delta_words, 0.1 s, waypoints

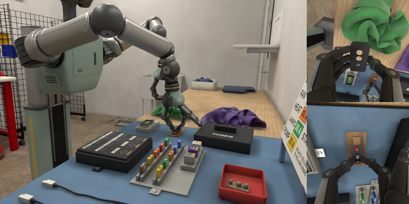R 95 288 904, 11 99 -4, 95 -12 -29, 13, tips 0 -16 145, 23 97 134, 0 15 147, -23 103 129. L 46 208 1147, -4 100 1, 98 4 -21, 36, tips 0 29 145, 23 -24 146, 0 -24 146, -23 -24 146. Base. Camera 324, 0 20 98, 100 -1 0

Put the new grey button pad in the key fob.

R down 1 tipaway 0 open 1t500500500i500505496m500500499r500500500 L right 0 tipaway 0 close 15t500476492i500515495m500515495r500515495 B500500500
